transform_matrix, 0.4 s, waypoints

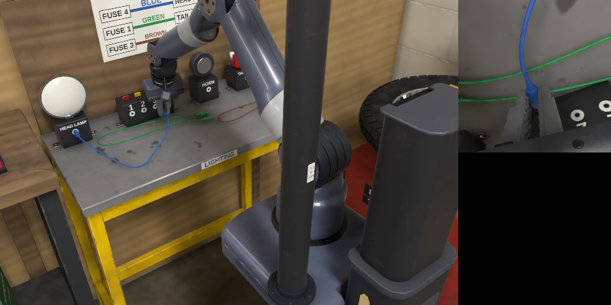R 659 52 911, 30 -3 -95, 11 99 1, 11. Base. Camera -443 515 1541, 70 -44 -56, -55 -83 -4
matrix: -0.946 0.112 0.304 0.659 0.109 0.994 -0.028 0.052 -0.305 0.006 -0.952 0.911; gripper: 0.011
base: 0.000 0.000 0.000

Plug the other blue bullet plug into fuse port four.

matrix: -0.951 0.006 0.308 0.683 0.006 1.000 -0.001 0.018 -0.308 0.001 -0.951 0.906; gripper: 0.000
